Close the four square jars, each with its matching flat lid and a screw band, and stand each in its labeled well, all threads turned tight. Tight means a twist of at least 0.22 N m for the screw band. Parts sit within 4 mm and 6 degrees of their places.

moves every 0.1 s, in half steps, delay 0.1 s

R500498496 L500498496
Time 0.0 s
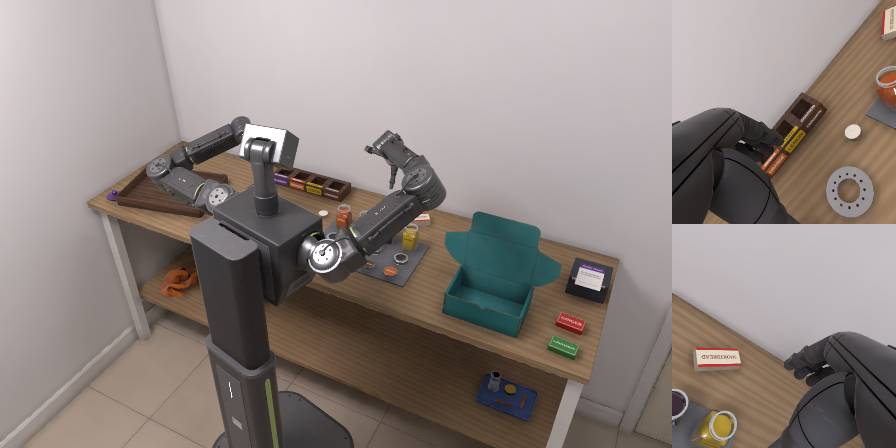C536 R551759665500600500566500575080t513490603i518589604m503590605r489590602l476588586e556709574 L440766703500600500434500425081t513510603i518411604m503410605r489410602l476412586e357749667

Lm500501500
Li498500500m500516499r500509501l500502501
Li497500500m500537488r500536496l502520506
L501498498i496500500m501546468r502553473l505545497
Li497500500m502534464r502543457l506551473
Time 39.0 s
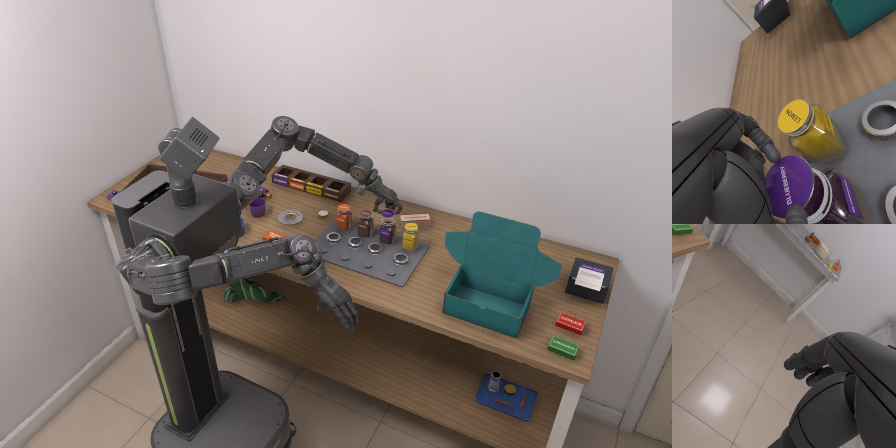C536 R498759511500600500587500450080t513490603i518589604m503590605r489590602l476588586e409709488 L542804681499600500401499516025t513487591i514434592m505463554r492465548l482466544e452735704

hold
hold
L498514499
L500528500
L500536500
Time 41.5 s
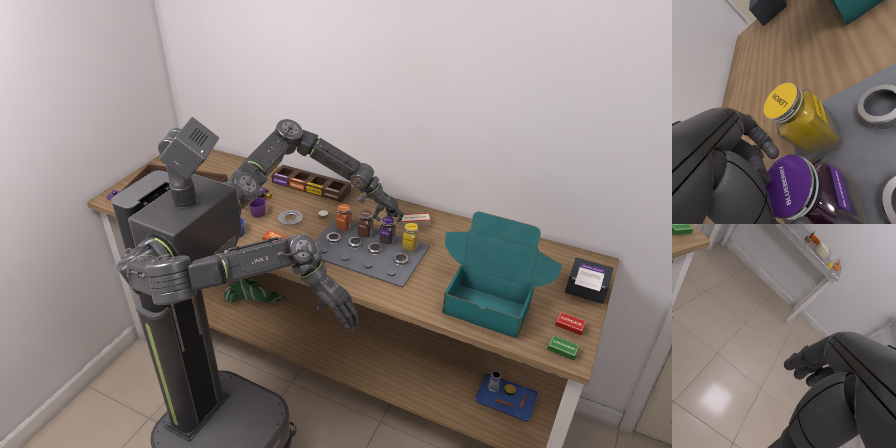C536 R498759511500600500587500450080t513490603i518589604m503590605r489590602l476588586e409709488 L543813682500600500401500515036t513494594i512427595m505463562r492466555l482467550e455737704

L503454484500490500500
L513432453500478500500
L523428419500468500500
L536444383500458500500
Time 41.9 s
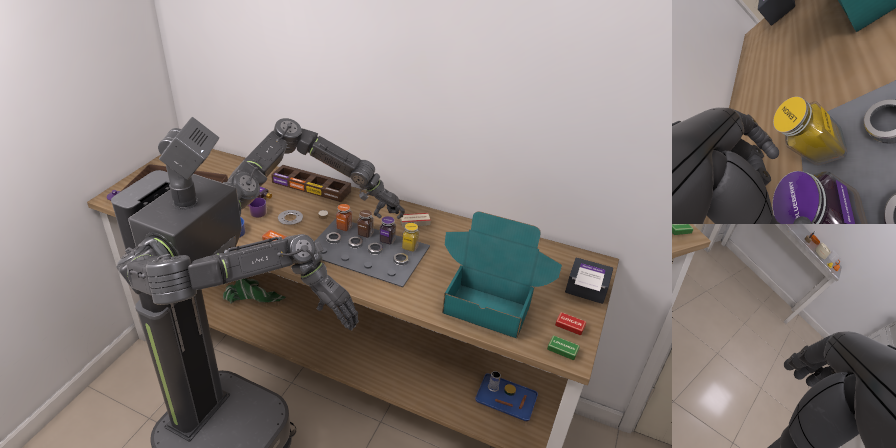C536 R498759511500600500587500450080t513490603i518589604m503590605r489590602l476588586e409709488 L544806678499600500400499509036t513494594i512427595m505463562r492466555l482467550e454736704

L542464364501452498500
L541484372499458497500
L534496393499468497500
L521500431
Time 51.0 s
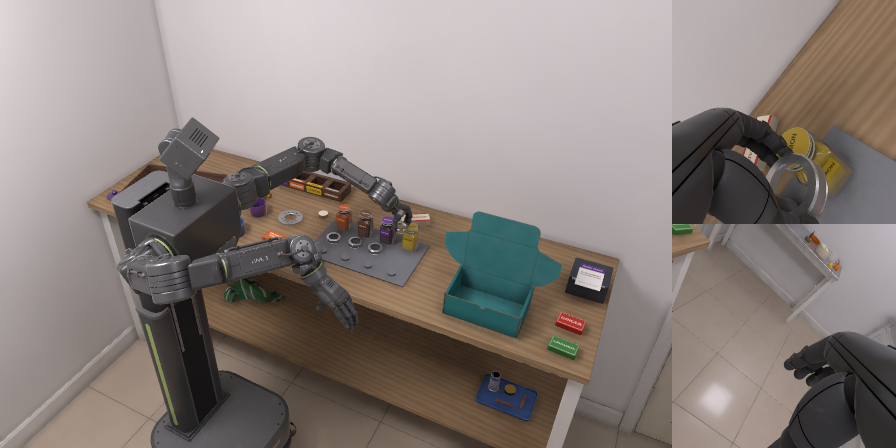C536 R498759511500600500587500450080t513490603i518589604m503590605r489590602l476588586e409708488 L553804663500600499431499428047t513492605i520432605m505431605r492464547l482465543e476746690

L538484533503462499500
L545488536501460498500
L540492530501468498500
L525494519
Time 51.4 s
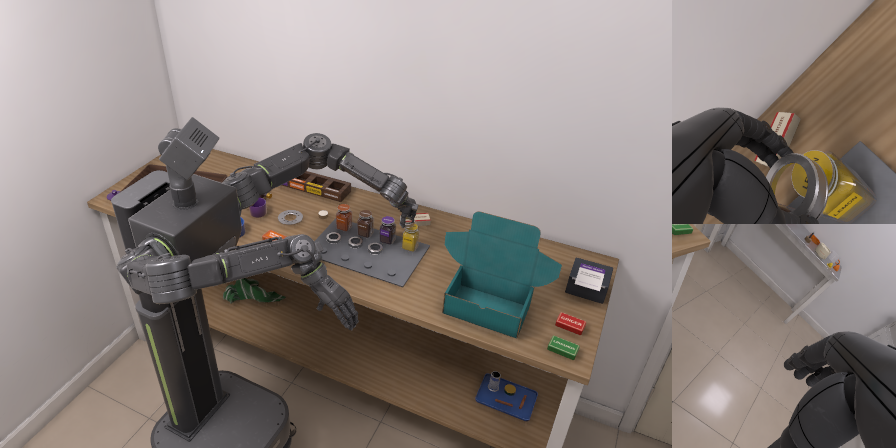C536 R498759511500600500587500450080t513490603i518589604m503590605r489590602l476588586e409708489 L560802669500600500449500414047t513492605i520432605m505431605r492464547l482465543e482740684

hold
hold
hold
hold
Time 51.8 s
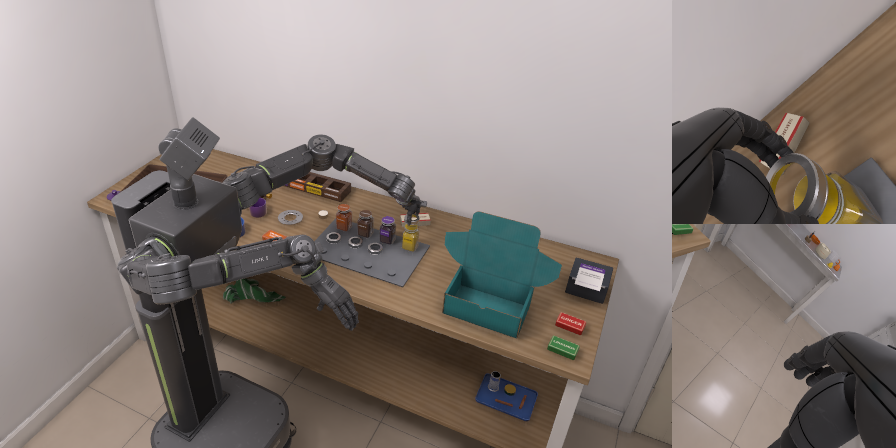C536 R498759511500600500587500450080t513490603i518589604m503590605r489590602l476588586e409708488 L563802671500600500457500410047t513492605i520432605m505431605r492464547l482465543e484740680

L496516498
L497532497
L497542497
L496538498
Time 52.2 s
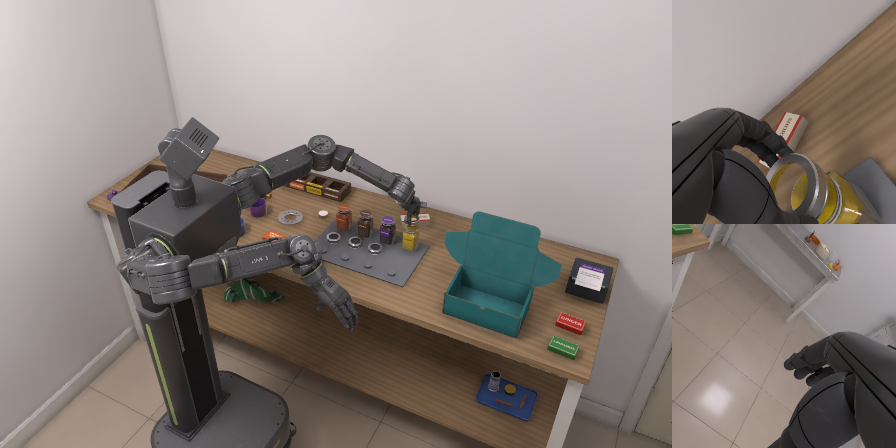C536 R498759511500600500587500450080t513490603i518589604m503590605r489590602l476588586e409708488 L563803671500600500457500410047t513492605i520432605m505431605r492464547l482465543e485740680

L496530498
L498520499
L498514499
L498508499500502500500
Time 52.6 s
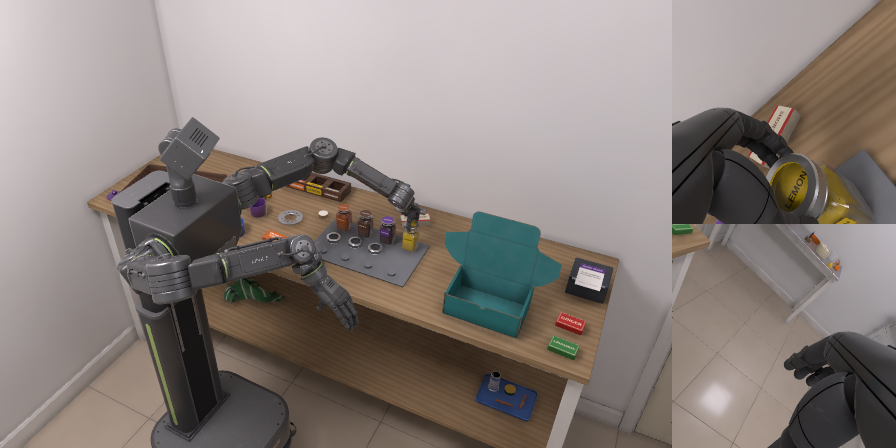C536 R498759511500600500587500450080t513490603i518589604m503590605r489590602l476588586e409708488 L563809671500600500457500410047t513492605i520432605m505431605r492464547l482465543e485742679

L496506500500516500500
L496502500500534500500
L496504498500562500500
L496504498500586500500
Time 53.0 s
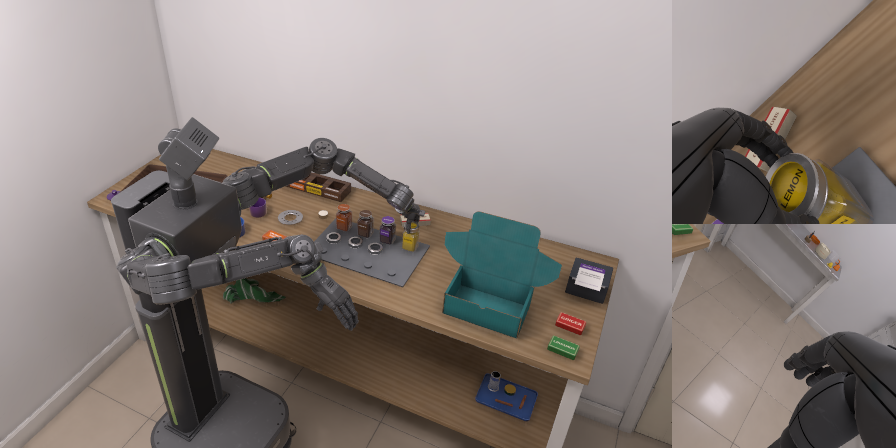C536 R498759511500600500587500450080t513490603i518589604m503590605r489590602l476588586e409708488 L563810671500600500451500413047t513491604i520432605m505431605r492464547l482465543e485743680

L496502498500602500500
L496502498500608500500t499485498
L496502498500612500500
L496502498500610500500
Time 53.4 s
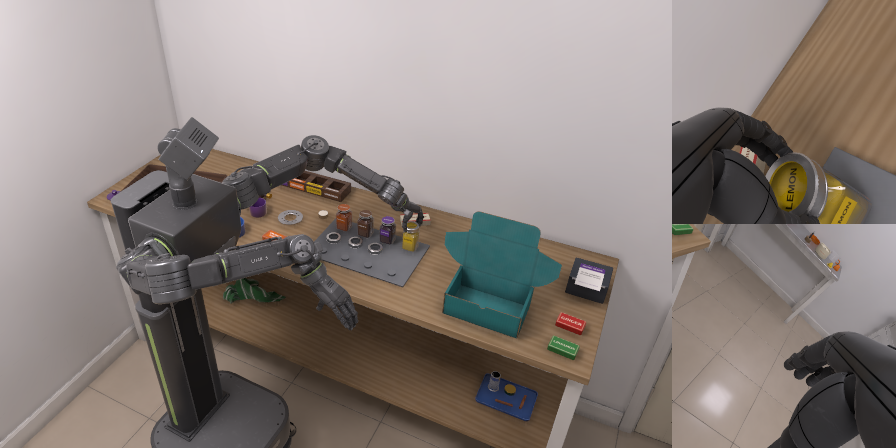C536 R498759511500600500587500450080t513490603i518589604m503590605r489590602l476588586e409708489 L563810671500600500421500439047t513491604i520432605m505431605r492464547l482465543e477745689

L496502500499600497500
L497500501499582497500
L497500501499556497500
hold
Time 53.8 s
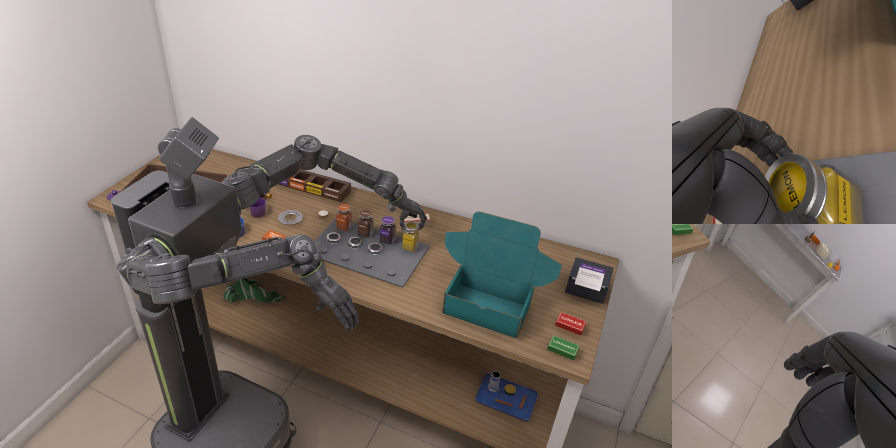C536 R498759511500600500587500450080t513490603i518589604m503590605r489590602l476588586e409708489 L563810671499600500400499491047t512491604i520432605m505431605r492464547l482465543e471747694

hold
hold
hold
hold
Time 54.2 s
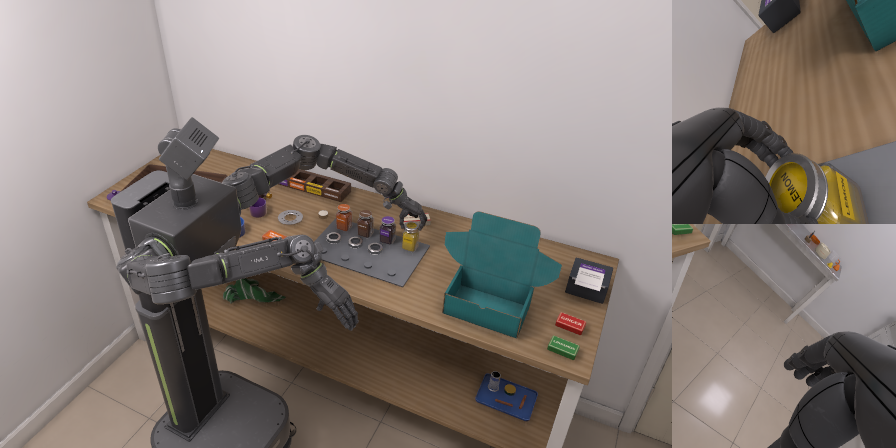C536 R498759511500600500587500450080t513490603i518589604m503590605r489590602l476588586e409708489 L564810671500600500400500509047t512492604i520432605m505432605r492464547l482465543e471747695

L496482500
L496460500
L495424502
L492392503
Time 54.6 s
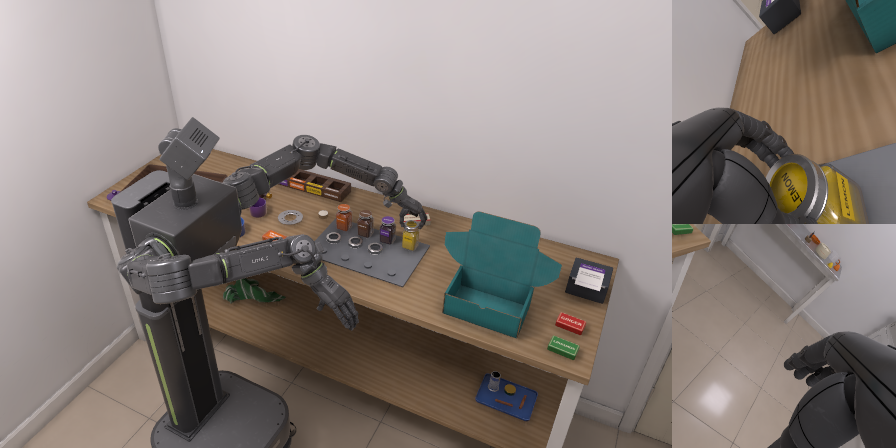C536 R498759511500600500587500450080t513490603i518589604m503590605r489590602l476588586e409708489 L564808671500600500400500509047t512492604i520432605m505431605r492464547l482465543e470747695

L485370509
L476360520
L461368540
L447382560
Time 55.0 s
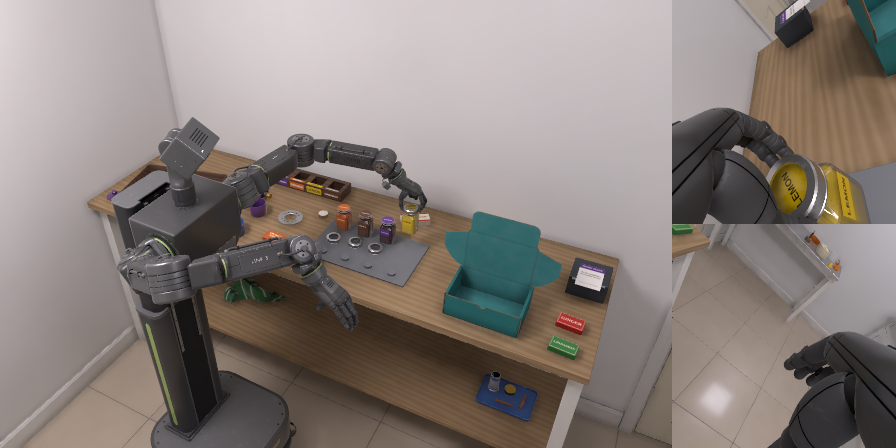C536 R498759511500600500587500450080t513490603i518589604m503590605r489590602l476588586e409708488 L562789673500600500400500509047t512492604i520432605m505431605r492464547l482465543e467747697

L430406579
L417426593t502484499e439536531
L410448601e432534532
L406462606e428528531
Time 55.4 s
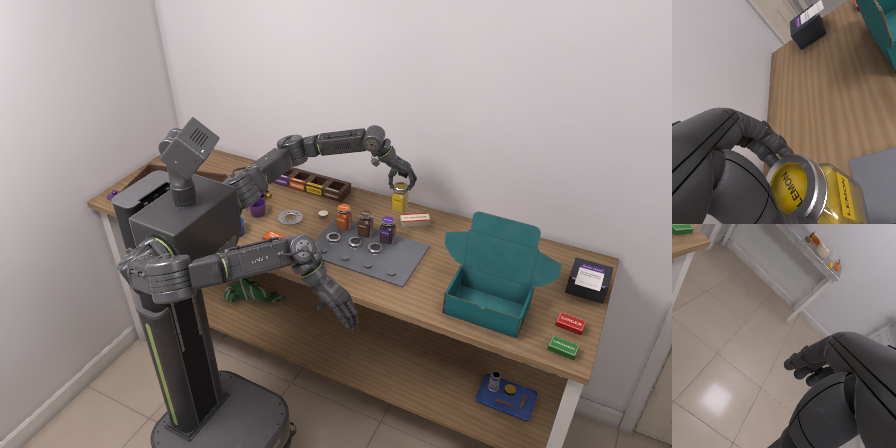C536 R498759511500600500587500450080t513490603i518589604m503590605r489590602l476588586e409708488 L552775685501600500400501509047t512492604i520432605m505431605r492464547l482465543e459750702

L404476609e422514530
L403484611e416496530
L402490613e406484528
L401492612e407474524
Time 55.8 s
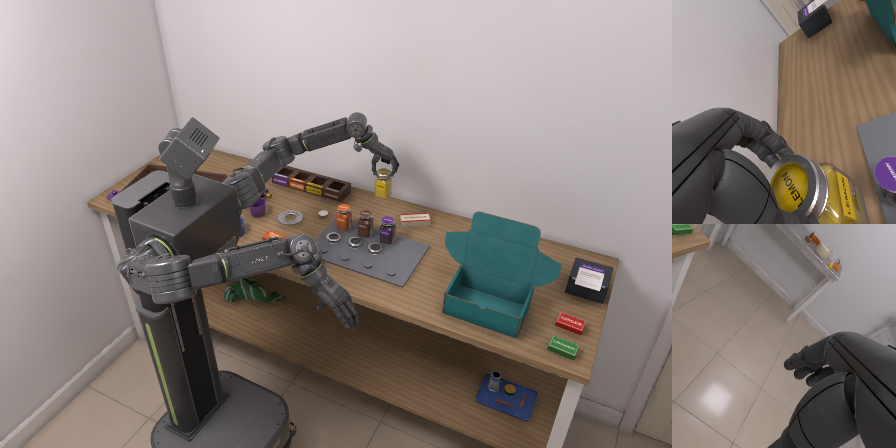C536 R498759511500600500587500450080t513490603i518589604m503590605r489590602l476588586e409708488 L538772702500600499400500509047t513492605i520432605m505432605r492464547l482465543e446754707

L401496612502498501500e407462519
L401498610e411454515
Re504504500 L403502611e418456509
L404506609
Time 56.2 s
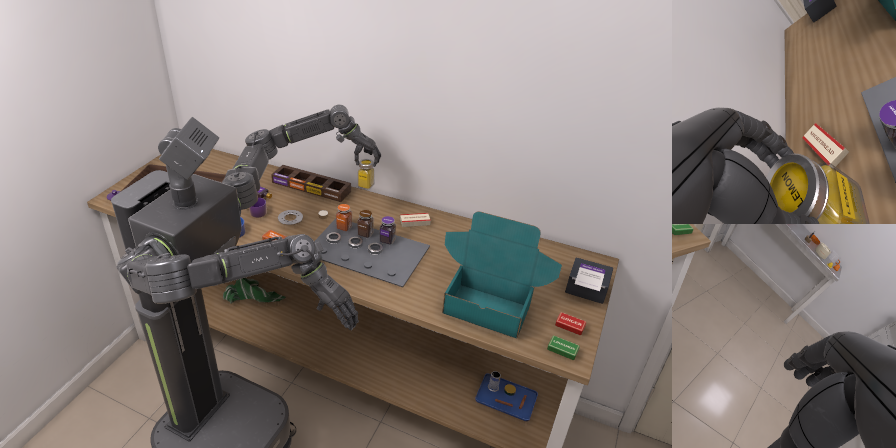C536 R498759511500600500587500450080t513490603i518589604m503590605r489590602l476588586e409708488 L523772719500600500400500509047t513492605i520432605m505432605r492464547l482465543e431749711

L404510609e441484501
L404514609e449486498
L404518609
L404522609e468494498
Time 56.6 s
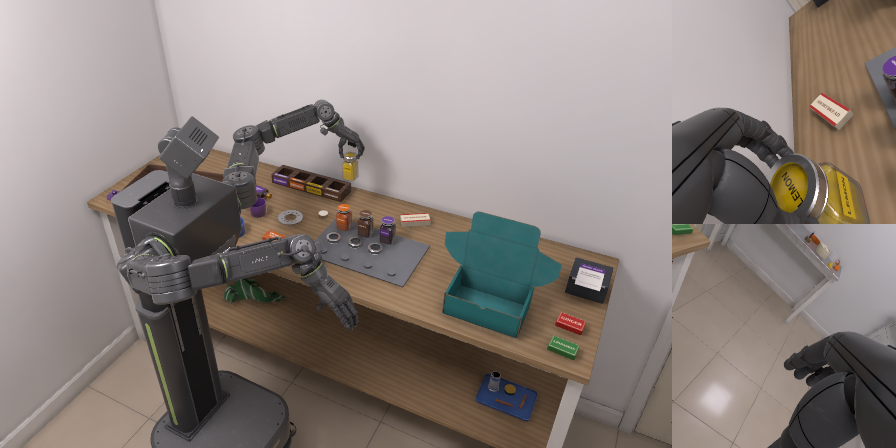C536 R498759511500600500587500450080t513490603i518589604m503590605r489590602l476588586e409708488 L509774737500600500400500508047t513492605i520432605m505432605r492464547l482465543e421745711

L405526607500498500500e477498497
L405530607e491498501
L408538605e504498502
L409544603e518506503
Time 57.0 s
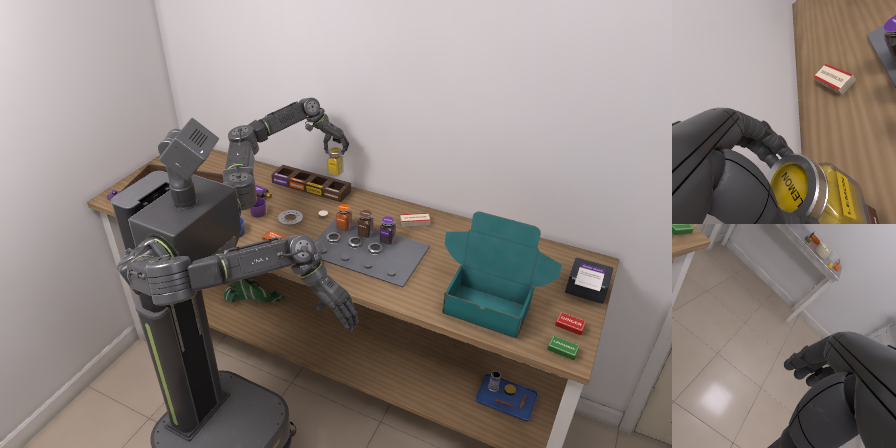C536 R498759511500600500587500450080t513490603i518589604m503590605r489590602l476588586e409709488 L497778752500600499400500508047t513492605i520432605m505432605r492464547l482465543e416745711

L414560596e530518502
L421572588e548526500
L440574566e548532499
L461568542
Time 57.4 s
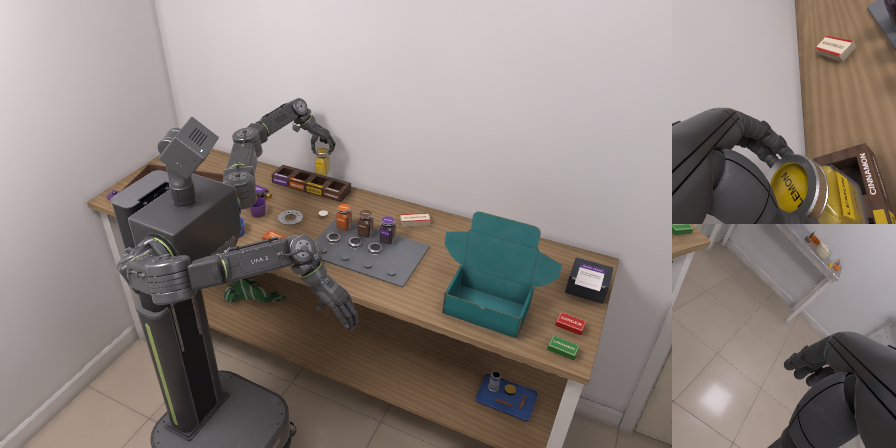C536 R498759511500600500587500450080t513490603i518589604m503590605r489590602l476588586e409709488 L482789769500600499400500508047t513492605i520432605m505432605r492464547l482465543e420747711

L479546519
L489524506
hold
hold
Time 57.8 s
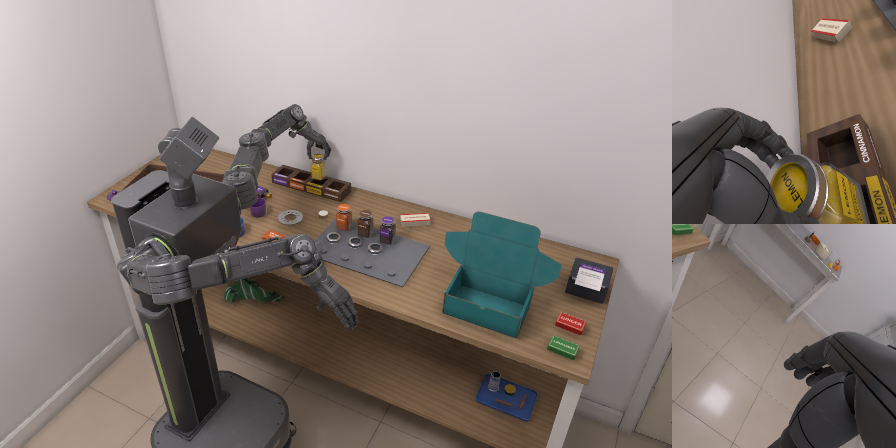C536 R498759511500600500587500450080t513490603i518589604m503590605r489590602l476588586e409709488 L479796773500600499400500508047t513492605i520432605m505432605r492464547l482465543e425751711

hold
hold
hold
hold
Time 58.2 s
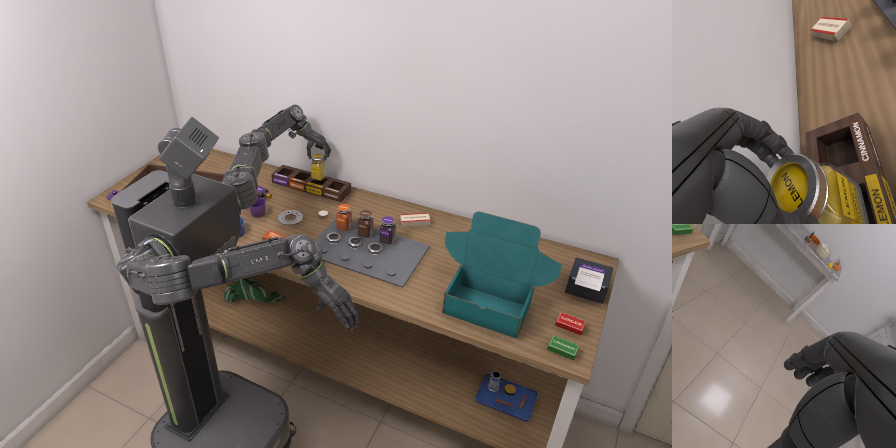C536 R498759511500600500587500450080t513490603i518589604m503590605r489590602l476588586e409709488 L479797773500600500400500507047t513492605i520432605m505432605r492464547l482465543e425751711

hold
hold
hold
L498508499
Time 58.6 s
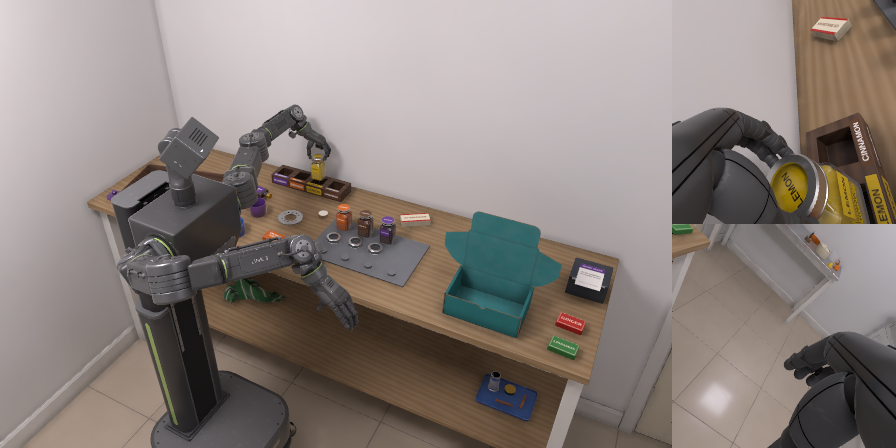C536 R498759511500600500587500450080t513490603i518589604m503590605r489590602l476588586e409709488 L479797773500600500400500507047t513492605i520432605m505432605r492464547l482465543e425751711

L499518502t500484498m501508498
L499526502
L498526499
L496528498
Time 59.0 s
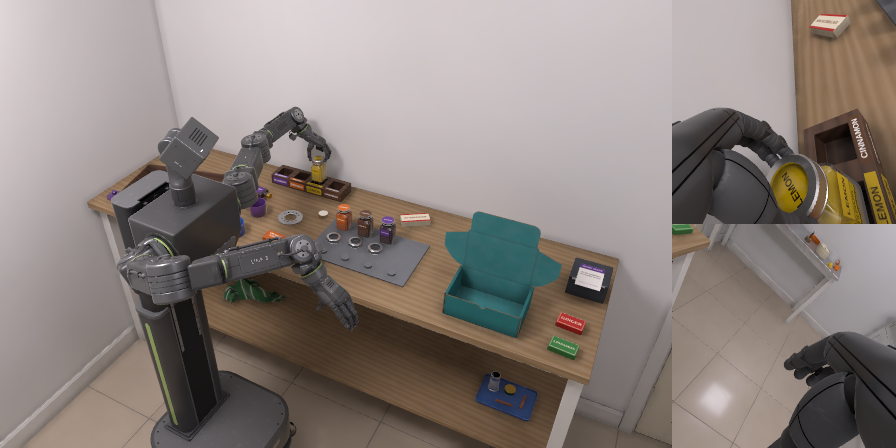C536 R498759511500600500587500450080t513490603i518589604m503590605r489590602l476588586e409709488 L479800774500600500400500507047t512492605i520432605m506431605r492464547l482465543e426753711

L497530497
L497534497
L497534497
L497528497
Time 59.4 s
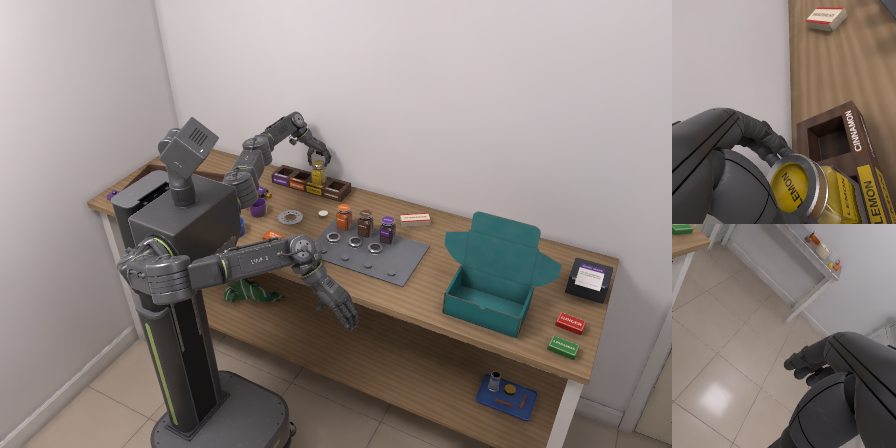C536 R498759511500600500587500450080t513490603i518589604m503590605r489590602l476588586e409709488 L479805773500600500400500507047t512492605i520432605m506431605r492464547l482465543e427755710

L496520498
L496512498
L496506498
hold
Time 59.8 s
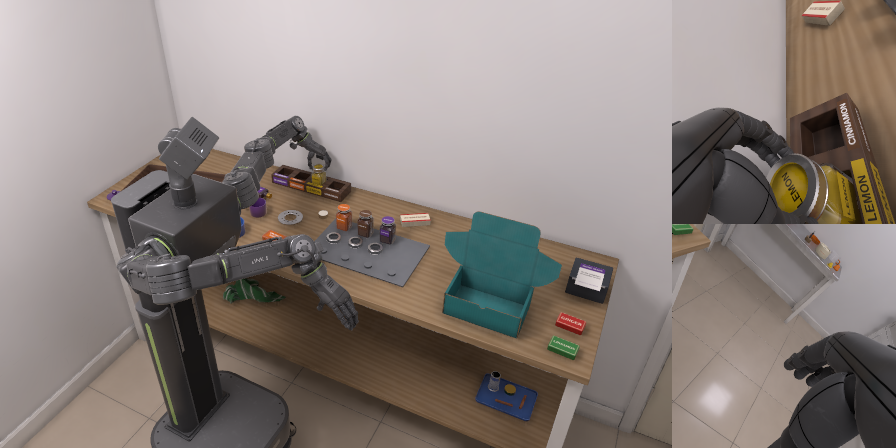C536 R498759511500600500587500450080t513490603i518589604m503590605r489590602l476588586e409709488 L479809774500600500400500507047t512492605i520432605m506431605r492464547l482465543e429758710

hold
hold
hold
L496498500500496500500t501492500i499504500m500504499
L496498500500490500500t499500500i499500500m500500501
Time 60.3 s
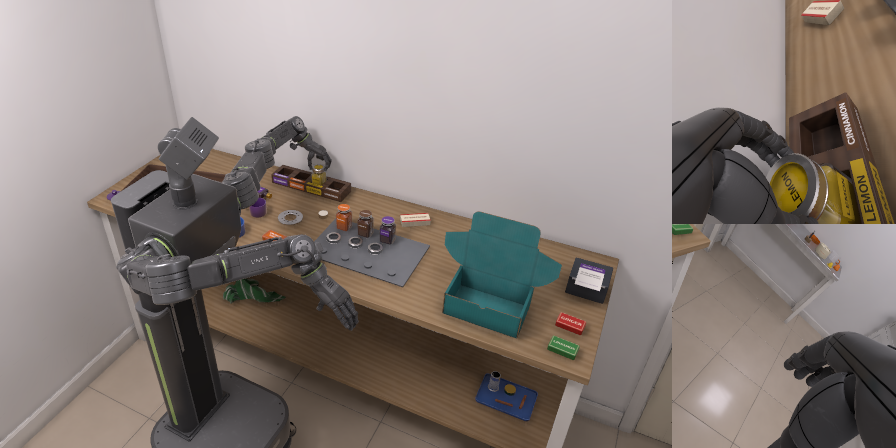C536 R498759511500600500587500450080t513490603i518589604m503590605r489590602l476588586e409709488 L479809773500600500400500507047t512492605i520432605m506432605r492464547l482465543e429758710

L495498502500478500500t500501500i500499500m500499500
L496498500500460500500t500501500i500498500m500499500
L495498502500428500500t500502500i500498500m500498500e397484498
L496498500502396501500t500503500i500498500m500497500
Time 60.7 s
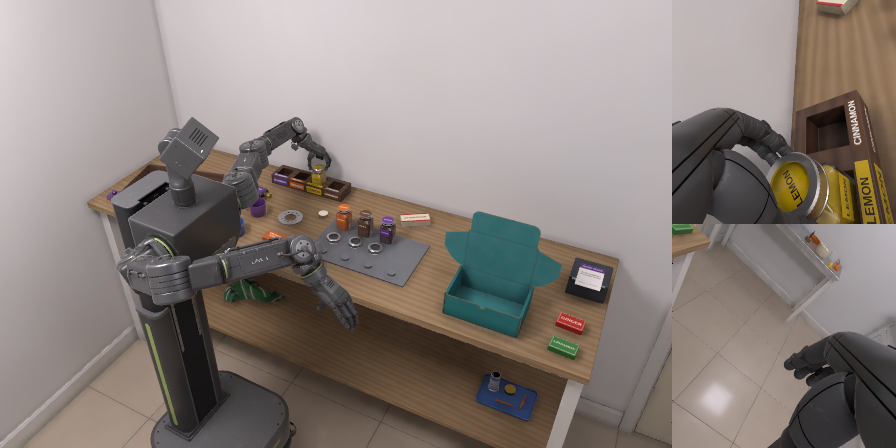C536 R498759511500600500587500450080t513490603i518589604m503590605r489590602l476588586e409709488 L479809774499600500400499494051t512494605i520430605m506430606r492464547l482465543e424758710

L497496497501380498500t500503500i500495500m500495500r500500502l500501503
L498496495502376494500i500495500r500501503e466368499
L499496493502378494500i500497500r500502506l500501505
L499498493502380494500m499500500r500500504
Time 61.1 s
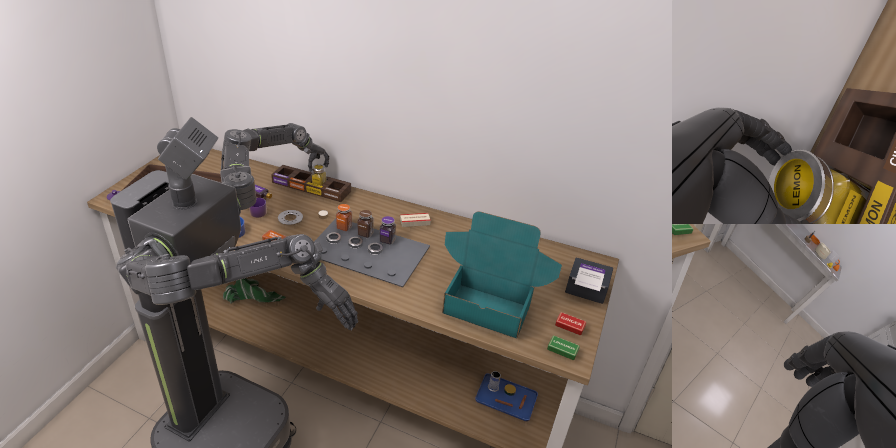C536 R498759511500600500587500450080t513490603i518589604m503590605r489590602l476588586e409709488 L479809775498600500422498437059t512496605i520424606m506425606r492465549l482466545e410748710

L496500494500376496500i500501500r500500503
L498502495502370496500r500500502l500500501
L496500498502368496500l500500501
L496498500503382497500r500500502
